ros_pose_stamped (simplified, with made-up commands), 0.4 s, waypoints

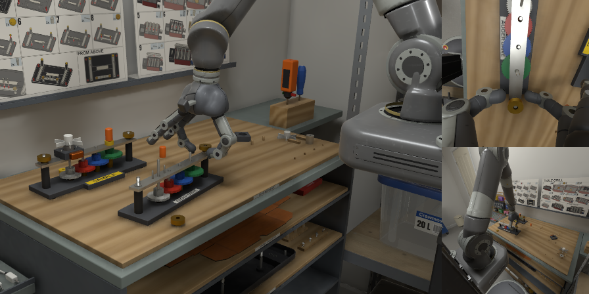R 498 140 970, 5 0 -100, 100 6 5, 33, tips 0 -29 157, 30 124 157, 0 27 160, -30 123 159. Base. Camera -183 1071 1375, 53 -79 -32, -82 -57 4
pose: {position: {x: 0.4978, y: 0.1399, z: 0.9697}, orientation: {x: 0.686, y: 0.727, z: 0.017, w: 0.017}}
gripper: {position: 0.0327}
thumb: {thumb_x: 0.0000, thumb_y: -0.0290, thumb_z: 0.1573}
index: {index_x: 0.0303, index_y: 0.1239, index_z: 0.1573}
middle: {middle_x: 0.0000, middle_y: 0.0269, middle_z: 0.1602}
ring: {ring_x: -0.0303, ring_y: 0.1226, ring_z: 0.1589}
base: {forward: 0.0000, left: 0.0000, turn_left: 0.000}

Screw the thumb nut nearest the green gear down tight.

pose: {position: {x: 0.4901, y: 0.1252, z: 0.9697}, orientation: {x: 0.686, y: 0.727, z: 0.018, w: 0.017}}
thumb: {thumb_x: 0.0000, thumb_y: -0.0289, thumb_z: 0.1574}
index: {index_x: 0.0303, index_y: 0.1245, index_z: 0.1567}
middle: {middle_x: 0.0000, middle_y: 0.0266, middle_z: 0.1601}
ring: {ring_x: -0.0303, ring_y: 0.1247, ring_z: 0.1569}
